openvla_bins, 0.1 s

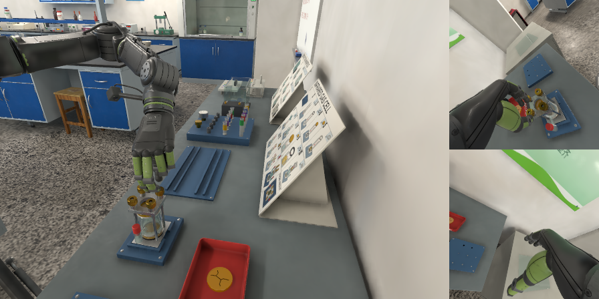R -298 16 57, -2 88 48, 90 22 -38, 96, tips 15 -12 123, 21 106 124, 4 106 125, -13 107 122, -28 104 102. L -144 65 535, 8 91 40, 7 -41 91, 26, tips 15 -26 125, 24 -67 125, 6 -67 125, -10 -40 66, -21 -39 60. Base. Camera 467, 1 -88 -48

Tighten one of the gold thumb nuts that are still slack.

128 128 128 128 128 128 255 128 128 128 128 128 128 128 128 128 128 128 128 128 128 128 129 129 130 128 107 116 68 128 128 128 128 128 128 128 128 128 128 128 128 128 128 128 128 128 128
